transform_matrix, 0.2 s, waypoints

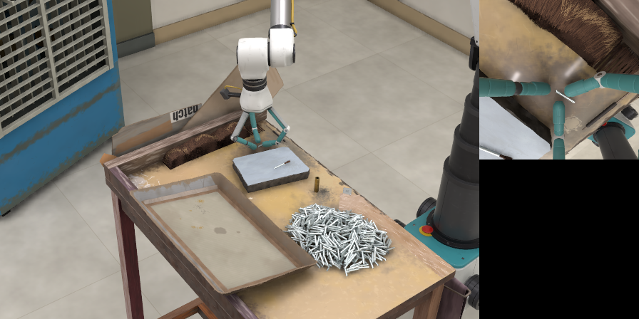R 561 -299 -16, -5 7 -100, -100 -5 4, 18, tips 0 -18 169, 12 7 167, -12 7 167. Camera 1635 911 1225, -50 -61 -62, -77 64 1
matrix: 0.049 -0.998 -0.046 0.561 -0.996 -0.053 0.073 -0.299 -0.075 0.042 -0.996 -0.016; gripper: 0.018; thumb: 0.000 -0.018 0.169; index: 0.012 0.007 0.167; middle: -0.012 0.007 0.167

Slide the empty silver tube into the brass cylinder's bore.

matrix: 0.219 -0.974 -0.059 0.558 -0.973 -0.223 0.065 -0.298 -0.077 0.043 -0.996 -0.014; gripper: 0.017; thumb: 0.000 -0.016 0.168; middle: -0.013 0.007 0.167
